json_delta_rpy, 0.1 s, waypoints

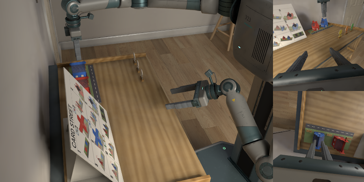R 718 -520 139, 0 0 -100, 12 99 0, 22. L 410 -117 69, 69 -59 -42, -64 -76 0, 100. Base. Camera 957 751 908, -31 -72 -62, -92 40 0

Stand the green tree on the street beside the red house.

{"right": {"position": {"x": -67.8, "y": -2.7, "z": 36.5}, "rotation": {"roll": 0.0, "pitch": -0.1, "yaw": 20.3}}, "left": {"position": {"x": -0.4, "y": -0.5, "z": -0.1}, "rotation": {"roll": 0.3, "pitch": -0.4, "yaw": 0.0}}, "base": {"forward": 0.0, "left": 0.8, "turn_left": 0.0}}
